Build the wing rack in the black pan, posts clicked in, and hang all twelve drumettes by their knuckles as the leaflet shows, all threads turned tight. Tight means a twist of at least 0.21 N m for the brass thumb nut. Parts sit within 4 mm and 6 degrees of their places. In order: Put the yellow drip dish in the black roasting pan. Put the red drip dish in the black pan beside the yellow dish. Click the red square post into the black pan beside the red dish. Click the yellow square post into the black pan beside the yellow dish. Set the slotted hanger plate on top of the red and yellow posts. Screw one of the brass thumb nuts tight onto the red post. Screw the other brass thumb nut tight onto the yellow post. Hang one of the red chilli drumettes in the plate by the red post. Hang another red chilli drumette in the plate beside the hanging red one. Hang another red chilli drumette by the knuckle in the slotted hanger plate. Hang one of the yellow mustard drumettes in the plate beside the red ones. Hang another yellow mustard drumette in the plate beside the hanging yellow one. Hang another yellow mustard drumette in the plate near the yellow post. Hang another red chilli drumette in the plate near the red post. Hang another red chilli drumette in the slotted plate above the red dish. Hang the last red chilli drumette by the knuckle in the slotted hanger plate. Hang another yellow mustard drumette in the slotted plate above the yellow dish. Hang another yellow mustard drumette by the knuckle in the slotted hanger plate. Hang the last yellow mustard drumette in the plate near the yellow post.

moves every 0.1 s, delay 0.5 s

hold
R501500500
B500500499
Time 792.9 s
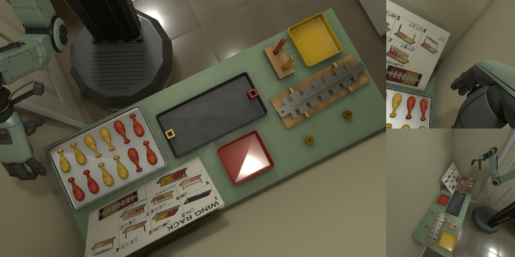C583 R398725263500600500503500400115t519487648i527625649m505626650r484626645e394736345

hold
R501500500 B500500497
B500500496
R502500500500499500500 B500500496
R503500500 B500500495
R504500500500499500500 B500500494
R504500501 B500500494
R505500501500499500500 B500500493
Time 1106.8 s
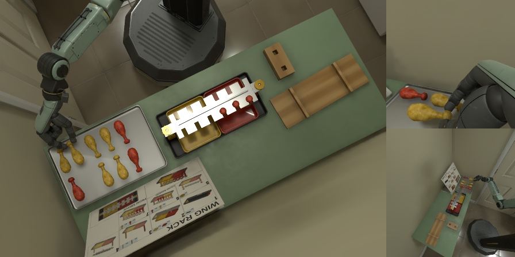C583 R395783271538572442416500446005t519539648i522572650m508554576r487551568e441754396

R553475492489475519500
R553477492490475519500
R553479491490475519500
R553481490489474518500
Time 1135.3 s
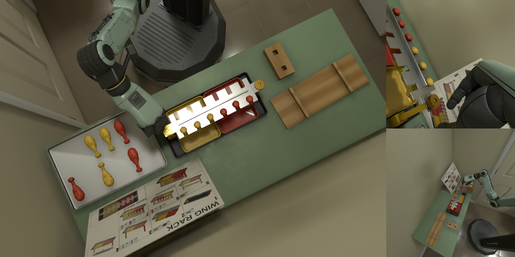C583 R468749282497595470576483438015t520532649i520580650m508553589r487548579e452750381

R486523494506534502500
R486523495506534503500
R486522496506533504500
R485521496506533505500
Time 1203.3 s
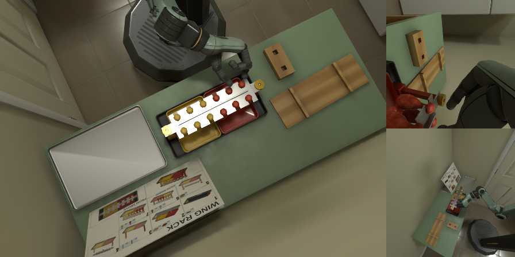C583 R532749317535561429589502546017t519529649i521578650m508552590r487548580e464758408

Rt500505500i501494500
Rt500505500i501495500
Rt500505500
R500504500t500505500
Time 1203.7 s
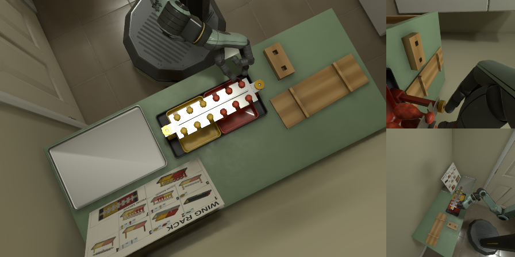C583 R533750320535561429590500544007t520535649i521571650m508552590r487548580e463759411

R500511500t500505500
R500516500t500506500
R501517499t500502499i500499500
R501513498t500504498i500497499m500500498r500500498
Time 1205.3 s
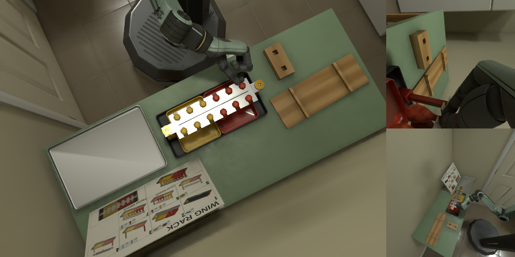C583 R534757318535561429590500544000t519546649i523561650m508553584r487549574e463759412

Rt501506498i500498499m500500499r500501499
Rt501503499i500501500m500500501r500500501
Rt501502499m500500504r500499503
Rm500500504r500499504
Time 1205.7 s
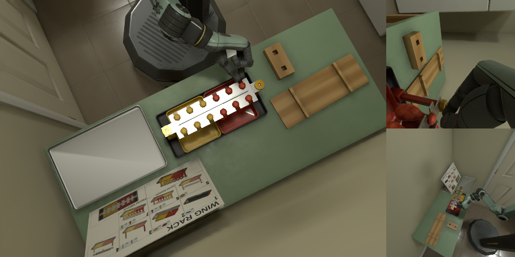C583 R534751319535561429590500544000t519546649i523561650m508553584r487549574e464759410

hold
Rt500505499
R492499498499500499500i500501500r500500499
R481497495498500499500m500500499
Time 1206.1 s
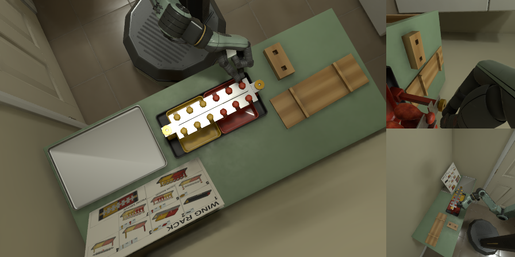C583 R534750318535561429590500544000t519545649i523560650m508553583r487550574e464759410

R476497492t501504499i500502501
R477500491502500500500t501503499m499500500r500500501
R485501493m500500501
R494501497501500501500t501505498i501499499m500499500r500501500
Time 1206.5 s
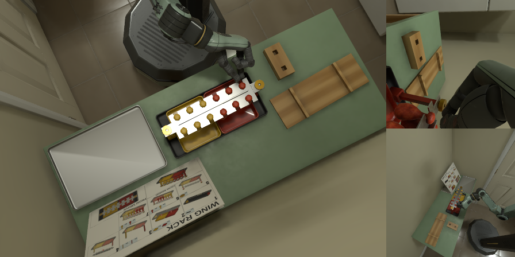C583 R534750318535561429590500544000t519545649i523559649m508553587r487549577e464759410

Rm500500498r500500498
Rm500500497r500500497
Rt500504499r500500498
hold
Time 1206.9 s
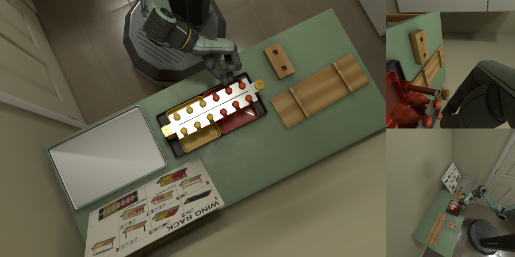C583 R524750315536561429590499544000t519546649i523561650m508553586r487549577e462759409

hold
Rt500504499i499502500
hold
Ri500502500
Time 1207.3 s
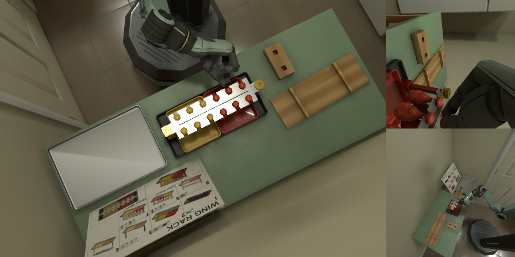C583 R523750315535561429590500545000t519545648i524559650m508552584r487549575e462759408

R500502500
R500508500
R500514500
R500517500t501503498i500503500
R501515498
R502508497t500504498i500502500
R502503496t500504499
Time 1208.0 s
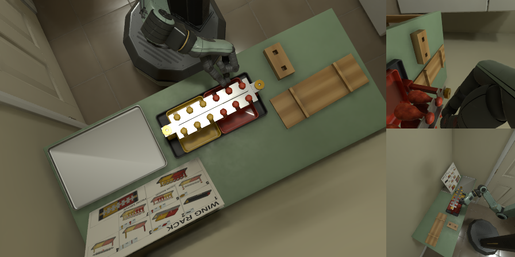C583 R523750315535562429590500544000t519545649i524559649m508552584r487549574e462759409

R502500496m500500499r500500499
R502500497
hold
R500498500i500503500
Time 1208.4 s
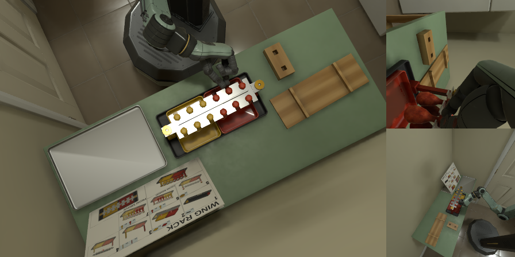C583 R524757314535561429590500545000t519544648i524559649m508552584r487549574e461759412

R499492502
R498487503
R498484502
R499485501m500500499
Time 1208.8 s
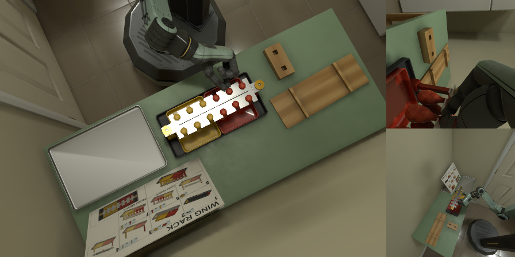C583 R525758313535562429590500544000t519544648i524559649m508552583r487549574e462759411

R500491500
hold
hold
Rt500503499
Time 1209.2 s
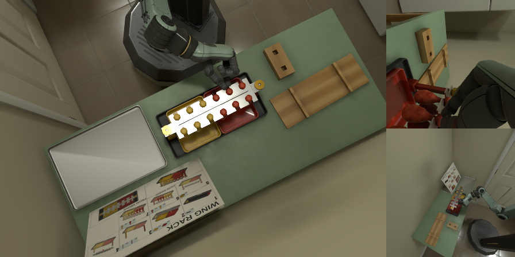C583 R524755314535561429590500544000t519544648i524559649m508552583r487549573e462759410

R499499498t500502499i500504501
R495496489498497502500t500492500i499515503m500500503r500500502
R490492478496493504500t500477501i498529504m500500506r500499505
R485487464494489506500t500471500i496535501m500500507r500499506
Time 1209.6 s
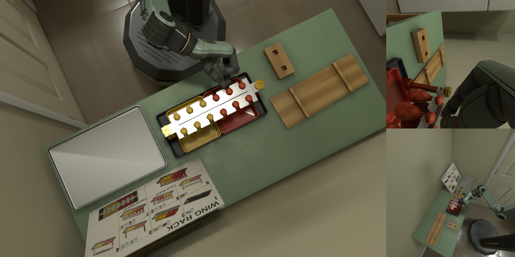C583 R524751314535562429590500544000t519544648i524559649m508552582r487549573e462758408

R481484453491486508500i496529499
R478482448490484509500t500490499i497519497
R477481448489484509500i499506498
R478480450489486509500t501500501i500500499
R481483457490488508500i500497499
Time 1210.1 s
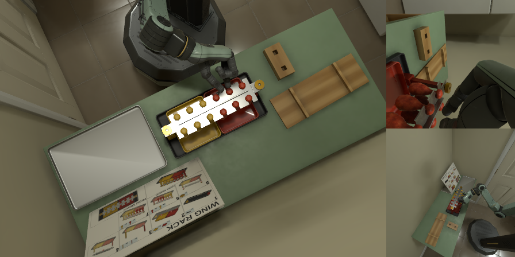C583 R522749309537560429587504549006t519536648i524569652m508552585r487549576e463757401

R487488468492491506500
R492493480495495504500t500501500
R497496492
R499499499t500502500i500499500
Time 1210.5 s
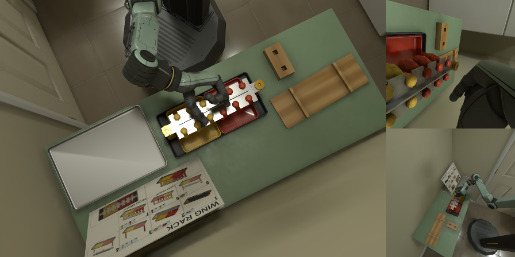C583 R513741287547555430572523566042t519515648i520599651m508552589r487548580e462747375

Rt500501500
hold
R499501502501501499500t500502500i500498500
R495505510504504497500t500504500i500495500
